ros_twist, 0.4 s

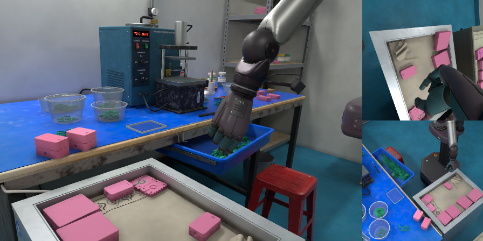R 314 403 231, 50 -29 -82, -38 77 -51, 9, tips 15 29 124, 15 64 125, 6 44 75, -10 40 66, -21 39 59. Camera -39 904 466, 69 -67 -28, -69 -72 4

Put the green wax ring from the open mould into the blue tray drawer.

twist: {linear: {x: 0.120, y: 0.054, z: -0.029}, angular: {x: 0.72, y: 0.12, z: -0.80}}
gripper: {position: 0.009}
thumb: {thumb_x: 0.000, thumb_y: 0.000, thumb_z: 0.000}
index: {index_x: 0.000, index_y: 0.000, index_z: 0.000}
middle: {middle_x: 0.000, middle_y: 0.000, middle_z: 0.000}
ring: {ring_x: 0.000, ring_y: 0.000, ring_z: 0.000}
little: {little_x: 0.000, little_y: 0.000, little_z: 0.000}
